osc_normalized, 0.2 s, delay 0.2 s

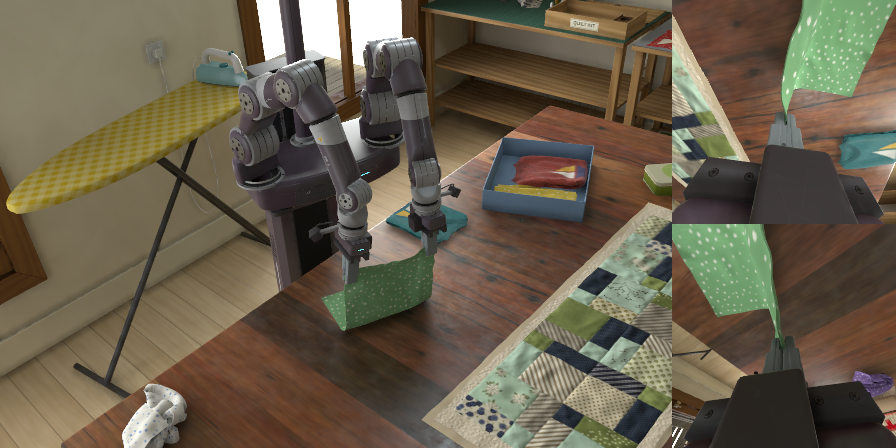R 416 -117 205, 0 -13 -99, 100 -5 0, 5. L 427 104 204, 1 5 -100, -100 5 0, 2. Base. Camera 1559 -634 1214, -76 33 -56, 45 89 -9

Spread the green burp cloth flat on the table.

[0.102, -0.011, -0.101, 0.023, -0.002, 0.006, 1.00, 0.099, -0.003, -0.102, -0.019, 0.012, -0.003, 1.00, 0.000, 0.000, 0.000]
